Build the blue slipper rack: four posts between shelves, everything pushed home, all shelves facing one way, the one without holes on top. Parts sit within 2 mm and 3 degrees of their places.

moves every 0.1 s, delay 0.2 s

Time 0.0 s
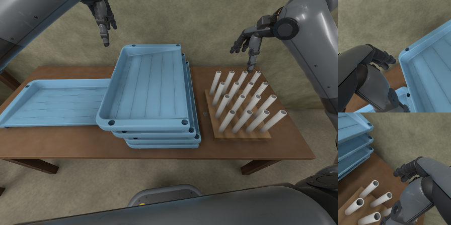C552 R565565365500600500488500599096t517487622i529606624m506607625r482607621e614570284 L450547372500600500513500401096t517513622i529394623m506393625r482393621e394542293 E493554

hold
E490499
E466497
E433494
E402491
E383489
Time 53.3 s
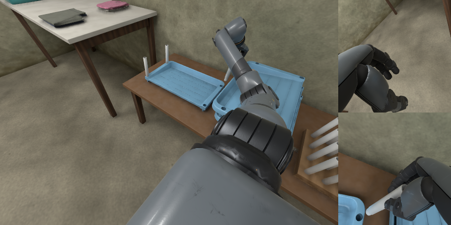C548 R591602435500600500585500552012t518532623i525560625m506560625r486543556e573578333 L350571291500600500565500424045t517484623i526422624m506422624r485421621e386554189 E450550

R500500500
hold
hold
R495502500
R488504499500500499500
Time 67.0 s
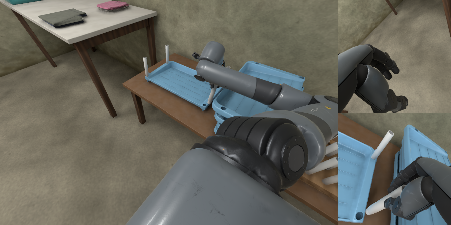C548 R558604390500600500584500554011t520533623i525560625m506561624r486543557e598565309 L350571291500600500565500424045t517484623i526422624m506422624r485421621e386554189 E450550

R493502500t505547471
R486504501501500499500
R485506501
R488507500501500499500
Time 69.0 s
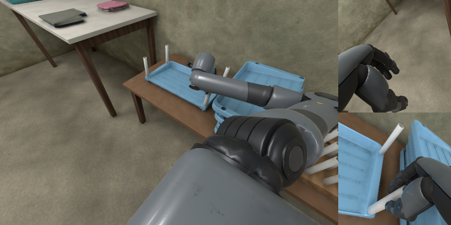C548 R552613390501600501584498554016t517530623i525562625m506564625r486543557e596564312 L350571291500600500565500424045t517484623i526422624m506422624r485421621e386554189 E450550

R500515500504500493500t500492500i501509499m500508500r500499504
R500517500504500493500t500485500i501513499m500513500r500499505
R500517500504500494500t500489501i501511500m500510500r500499505
R500515500503500496500m500504500r500499505e497495507
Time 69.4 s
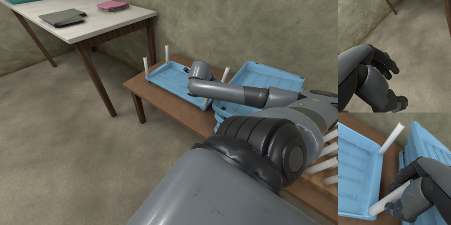C548 R553620390510599506584488554032t517523623i526570624m506572625r487542560e595563315 L350571291500600500565500424045t517484623i526422624m506422624r485421621e386554189 E450550

R500513500501500498500r500499505
R500513499500500499500
R500517499t500501500
R502520499
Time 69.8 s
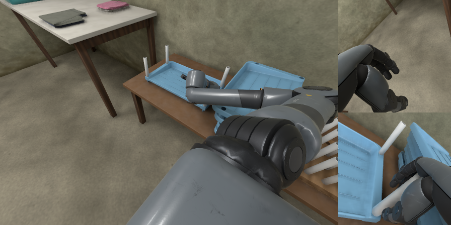C548 R552624391515598510583482553043t516517624i526576625m506576625r487541566e594562318 L350572291500600500565500424045t517484623i526422624m506422624r485421621e386554189 E450550

R503521498
hold
hold
R501504503499500500500
hold
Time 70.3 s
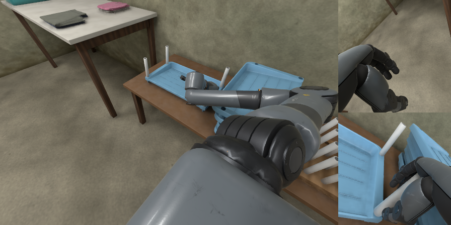C548 R552624392515598512583481553042t517518624i526576625m506576625r487541566e594563319 L350572291500600500565500424045t517484623i526422624m506422624r485421621e386554190 E450550

R501505502
hold
hold
R501504500
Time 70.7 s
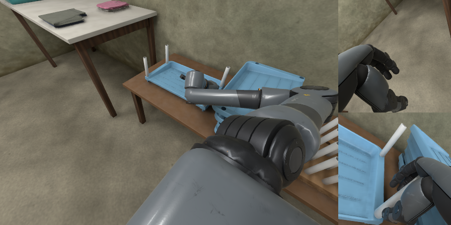C548 R552624392516598512582481553042t517518624i526576625m506576625r487541566e594563318 L350571291500600500565500424045t517484623i526422624m506422624r485421621e386554189 E450550

R501503500
R501502499
R500501499
R500497500
R501484500498500502500
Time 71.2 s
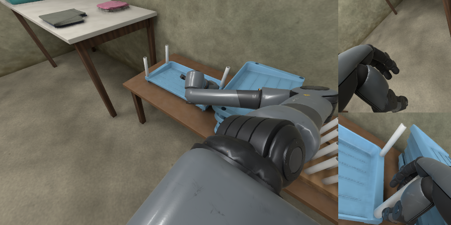C548 R552623392516598511582481553042t517518624i526576625m506576625r487541566e594563318 L350571291500600500565500424045t517484623i526422624m506422624r485421621e386554189 E450550

R501468499497500504500e505496493
R501454498496501505500e505496493
R501447497495500506500t500498500i500502500m500502500e504500493
R497446496495498507500e501502497 L502501502500501500500
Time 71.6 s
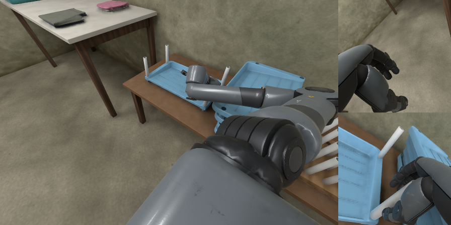C548 R552614391512599508583486554042t517518624i526576625m506576625r487541566e595562315 L350571291500600500565500424045t517484623i526422624m506422624r485421621e386554189 E450550

R490450495496495507500e500494502 L506501504500502500500
R475465492496489505500e499486507 L513500508500503500500
R461480489497484502500e496486512 L518500511500505500500
R454489488499482501500e492491515 L521501513500506500500
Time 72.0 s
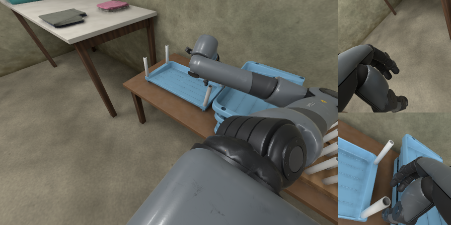C548 R548592389501600502581498559045t516516624i526578625m506578625r487541566e596560315 L352572292500600500564500423045t517484623i526422624m506422624r485421621e385554190 E450550

R452492488500481501500e492491515 L521502513500506500500
R451492487500481500500 L520501513500506500500
R450493486499481500500 L520501513500506500500
R448493486500481501500 L520501513500506500500
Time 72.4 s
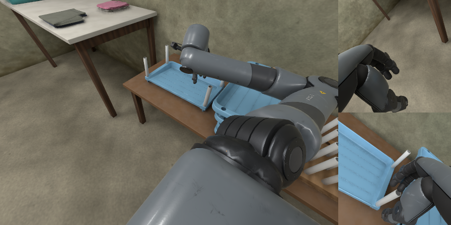C548 R529587384500600500562500578046t516516624i526578625m506578625r487541566e592555322 L361572297500600500557500418045t517484623i526422624m506422624r485421621e385555193 E450550

R448494486500481501500 L520502512500506500500
R447495485500481501500e478471522 L520502512500506500500
R446495485500482501500e475462521 L519502512500506500500
R446496485500482501500e471456518 L518502512500506499500
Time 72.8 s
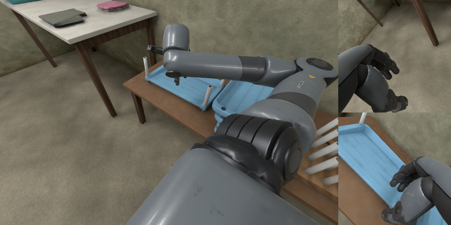C548 R506585378500600500538500593046t516516624i526578625m506578625r487541566e584545332 L369573303500600500549500413045t517484623i526422624m506422624r485421621e385556197 E450550

R446496486499482501500 L518502511500506499500
R446496486500483501500 L517502511500505500500
R446497486500484501500 L517503510500505500500
R446498486500484501500 L517503510500505500500
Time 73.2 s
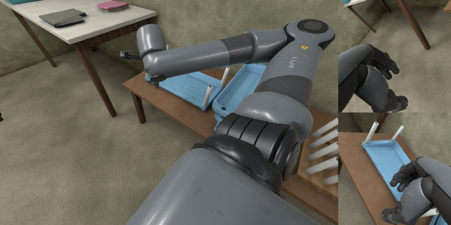C548 R483583371501600500512500599046t516516624i526578625m506578625r487541566e569523338 L378574308500600499541499409045t517484623i526422624m506422624r485421621e385557201 E450550

R447498486500484501500e454461494 L516502510501505500500
R453498488499486502500 L513502509501504500500
R463499490499489502500 L511502507500504500500
R479499495500493501500
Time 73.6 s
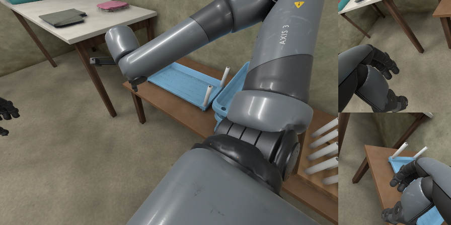C548 R460582365501600500488500599046t516516624i526578625m506578625r487541566e549504336 L384575312500600500535500406045t517484623i526422624m506422624r485421621e386558205 E450550

R493499498 L502500500
R499499500
hold
hold
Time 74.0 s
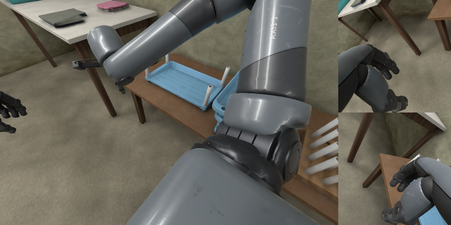C548 R453582363500600500480500598046t516516624i526578625m506578625r487541566e544502335 L387575314500600500532500405045t517484623i526422624m506422624r485421621e386558206 E450550

hold
E510500
E535500
E568500
E598500
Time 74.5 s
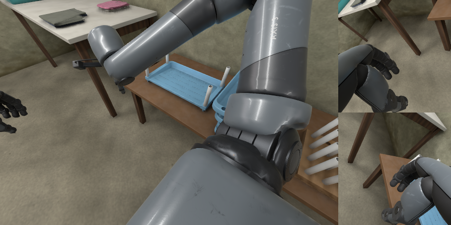C548 R455582364500600500482500598046t516516624i526578625m506578625r487541566e546502334 L388575316500600500530500405045t517484623i526422624m506422624r485421621e385558208 E451550

E615500
E613500
E594500
E560500
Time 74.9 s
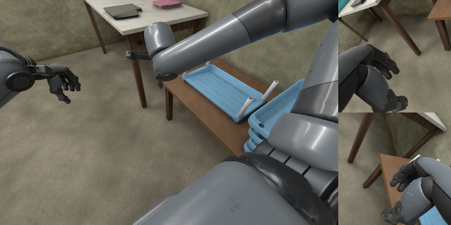C548 R509582371500600500522500598046t516516624i526578625m506578625r487541566e581502307 L429575353500600500490500400045t517484623i526422624m506422624r485421621e383558255 E474550

hold
hold
hold
hold
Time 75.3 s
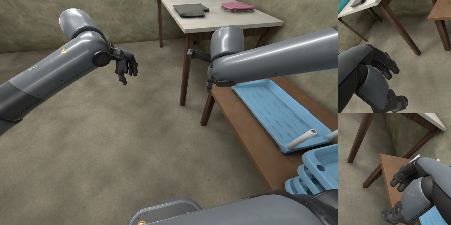C548 R544582364500600500547500588046t516516624i526578625m506578625r487541566e597502284 L462575368500600500465500406045t517484623i526422624m506422624r485421621e392558285 E490550

hold
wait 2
B495500498
B484500493
B472500486
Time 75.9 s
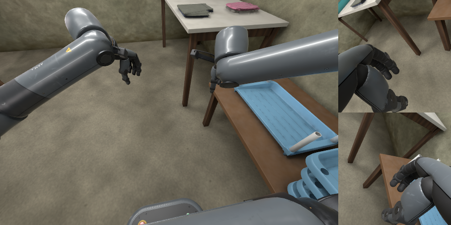C548 R545582363500600500548500588046t516516624i526578625m506578625r487541566e598502282 L463575368500600500464500407045t517484623i526422624m506422624r485421621e393558285 E490550

B461501479
R502498498 L502498498 B451501474
B443502473
B438502472
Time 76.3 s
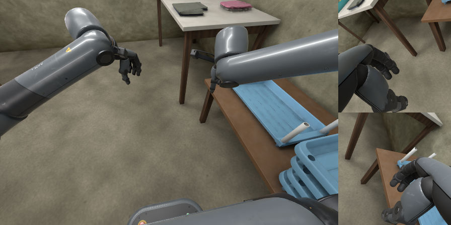C548 R545582363500600500548500588046t516516624i526578625m506578625r487541566e599502279 L463575368500600500464500407045t517484623i526422624m506422624r485421621e394558284 E490550

B436502471
B435502471
B437502472
B441502473
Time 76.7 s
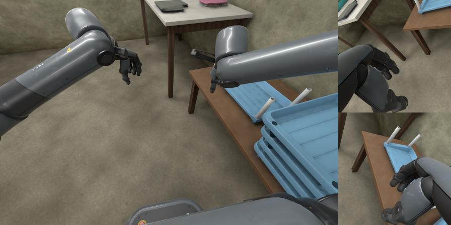C548 R545582363500600500547500588046t516516624i526578625m506578625r487541566e599502278 L463575368500600500464500407045t517484623i526422624m506422624r485421621e394559284 E490550

B448501477
B456501481
R498501501 L498501501 B466501486
B478500490
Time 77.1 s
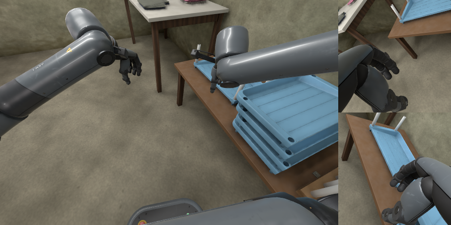C548 R545582363500600500547500588046t516516624i526578625m506578625r487541566e598502283 L463575368500600500464500407045t517484623i526422624m506422624r485421621e393559286 E490550

B490500496
B503500496
B516500491
L500501502 B529500483
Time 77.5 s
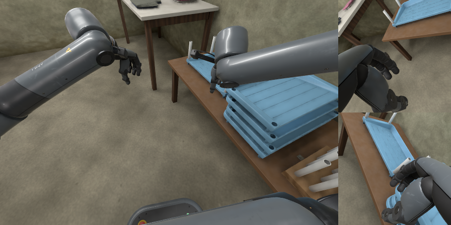C548 R545582363500600500547500588046t516516624i526578625m506578625r487541566e597502284 L463575368500600500464500407045t517484623i526422624m506422624r485421621e393559287 E490550

B540499475
R501502502 L501501502 B549499468
R502501501 L502501502 B557498465
B561498464
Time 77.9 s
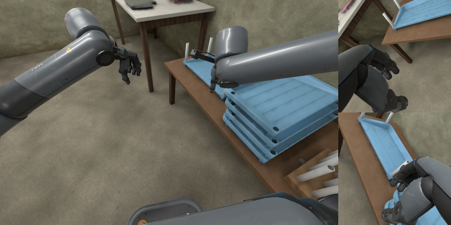C548 R545582363500600500548500588046t516516624i526578625m506578625r487541566e598502285 L463575368500600500464500407045t517484623i526422624m506422624r485421621e393559290 E490550

B563498463
B563498465
B560498466
B553498470
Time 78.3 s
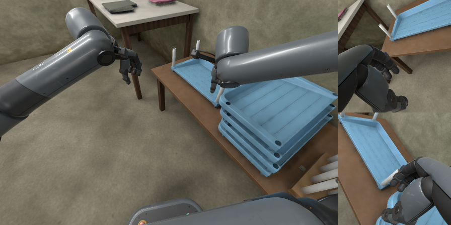C548 R546582363500600500548500588046t516516624i526578625m506578625r487541566e598502285 L463575368500600500464500407045t517484623i526422624m506422624r485421621e393558291 E490550

B545499475
B534499481
L499498498 B522500488
R499499498 B510500494
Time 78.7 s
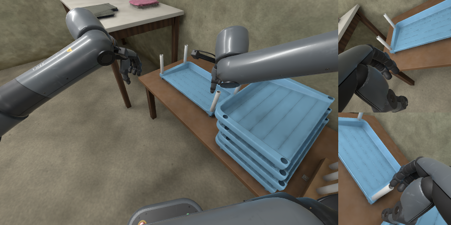C549 R546582363500600499548501588046t516516624i526578625m506578625r487541566e598502283 L463575368500600500464500407045t517484623i526422624m506422624r485421621e393558288 E490550

R499498498 L499498497
hold
hold
hold
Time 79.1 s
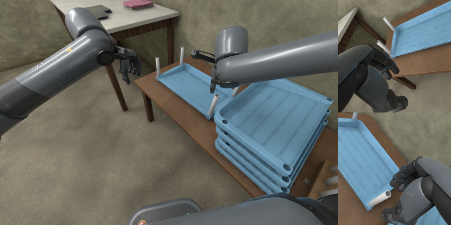C548 R545582363500600500547500588046t516516624i526578625m506578625r487541566e598502283 L463575368500600500464500407045t517484623i526422624m506422624r485421621e393558286 E490550

hold
Re496496499
Re492491497
Re490489496
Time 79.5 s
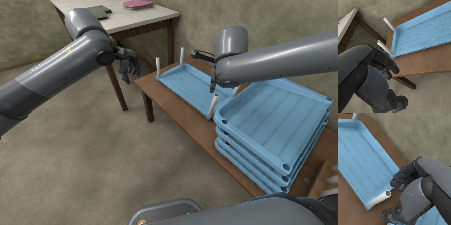C548 R545582363500600500548500588046t516516624i526578625m506578625r487541566e597501283 L463575368500600500464500407045t517484623i526422624m506422624r485421621e393558286 E490550

R510498499 L507500497500501500500
R525496499500501500500 L517500493500502500500
R541494498 L528501490500503500500
R550493497500502500500 L534502488500503500500
